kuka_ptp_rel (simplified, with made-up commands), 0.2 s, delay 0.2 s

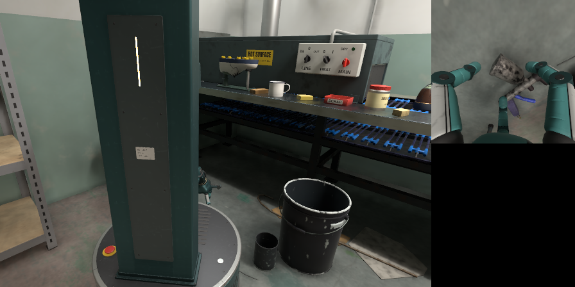R joints 5 5 83 -18 -51 -151, 463 -61 88, 0 0 -100, -89 46 0, 92, tips 0 -54 152, 47 27 153, -47 27 152. Torso joints 69. Base. Camera -710 -212 910, 93 7 -35, 9 -100 3

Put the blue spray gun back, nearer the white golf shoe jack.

PTP_REL {A1 0.01, A2 0.07, A3 4.61, A4 0.70, A5 -4.49, A6 -1.48}
